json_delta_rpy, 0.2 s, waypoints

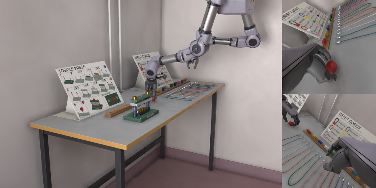R 352 -299 182, -4 13 -99, 96 26 0, 13, tips 15 27 125, 22 67 126, 5 43 74, -11 40 66, -27 38 59. L 462 108 32, 0 0 -100, -49 87 0, 53, tips 15 -13 124, 24 -81 125, 5 -81 125, -11 -40 66, -27 -37 59. Base. Camera -412 1809 496, 48 -85 -23, -87 -49 0

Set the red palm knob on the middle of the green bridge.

{"right": {"position": {"x": -0.1, "y": -0.1, "z": 0.0}, "rotation": {"roll": 0.0, "pitch": 0.3, "yaw": -0.4}, "thumb": {"thumb_x": -0.1, "thumb_y": 0.1, "thumb_z": 0.0}, "index": {"index_x": 0.2, "index_y": 0.0, "index_z": 0.0}, "middle": {"middle_x": 0.0, "middle_y": 0.0, "middle_z": 0.1}, "ring": {"ring_x": -0.2, "ring_y": 0.0, "ring_z": 0.1}, "little": {"little_x": -0.3, "little_y": -0.1, "little_z": -0.5}}, "left": {"position": {"x": 0.0, "y": 0.1, "z": -5.0}, "rotation": {"roll": 0.0, "pitch": -0.1, "yaw": -0.2}, "grip": 0.51, "thumb": {"thumb_x": 0.0, "thumb_y": -4.0, "thumb_z": 0.0}, "index": {"index_x": 0.0, "index_y": 4.0, "index_z": 0.0}, "middle": {"middle_x": 0.0, "middle_y": 3.0, "middle_z": 0.0}, "ring": {"ring_x": -0.2, "ring_y": -0.3, "ring_z": -0.7}, "little": {"little_x": -0.5, "little_y": 0.1, "little_z": -0.7}}, "base": {"forward": 0.0, "left": 0.2, "turn_left": 0.0}}
